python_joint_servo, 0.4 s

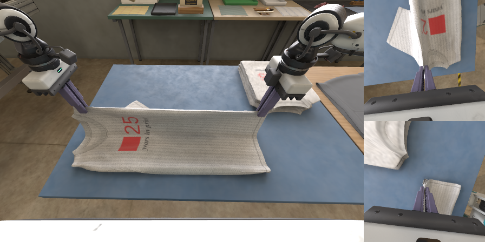R joints 109 53 -110 103 -80 84 -42, 462 -275 119, 1 -1 -100, -100 2 -1, 5. L joints 111 59 -112 95 -80 84 -58, 476 345 119, 0 -1 -100, -100 2 0, 5. Torso joints 323. Base. Head 0 53. Camera 144 0 484, 60 0 -80, 0 -100 0
right.servo_j([1.904, 0.930, -1.911, 1.793, -1.403, 1.459, -0.733])
right.gripper.move(0.005)
left.servo_j([1.930, 1.030, -1.960, 1.665, -1.391, 1.473, -1.004])
left.gripper.move(0.005)
torso.move(0.323)
base.move(0.000, 0.000, 0.000)
head.move(-0.001, 0.921)

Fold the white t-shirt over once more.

right.servo_j([1.928, 0.931, -1.932, 1.805, -1.389, 1.456, -0.727])
right.gripper.move(0.007)
left.servo_j([1.936, 1.038, -1.958, 1.678, -1.389, 1.483, -0.998])
left.gripper.move(0.006)
torso.move(0.324)
